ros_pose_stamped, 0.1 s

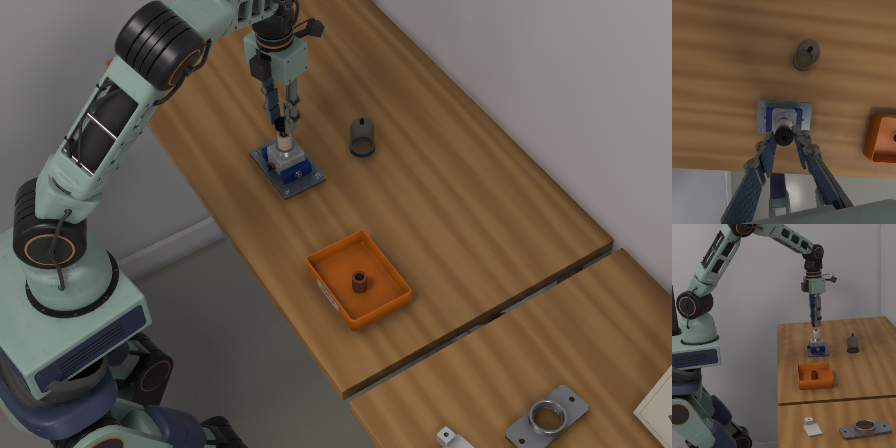R 506 51 135, -1 0 -100, 16 -99 0, 30. Camera -272 -1069 1499, 39 49 -78, 76 -65 -3
pose: {position: {x: 0.5060, y: 0.0505, z: 0.1350}, orientation: {x: -0.997, y: -0.081, z: 0.003, w: 0.000}}
gripper: {position: 0.0297}

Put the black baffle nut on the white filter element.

pose: {position: {x: 0.5060, y: 0.0505, z: 0.1310}, orientation: {x: -0.997, y: -0.081, z: 0.003, w: 0.000}}
gripper: {position: 0.0000}
